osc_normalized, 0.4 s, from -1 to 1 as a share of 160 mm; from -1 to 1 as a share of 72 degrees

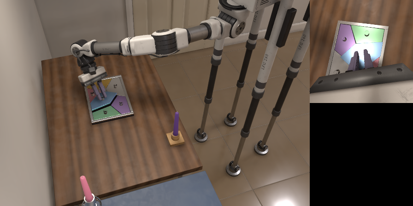R 835 -130 49, -5 53 -85, 100 9 0, 15. Base. Camera 1179 808 1030, -38 -57 -73, -83 56 0

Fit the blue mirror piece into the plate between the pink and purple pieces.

[0.006, 0.008, -0.011, 0.000, 0.000, 0.000, 1.00, 0.000, 0.000, 0.000]
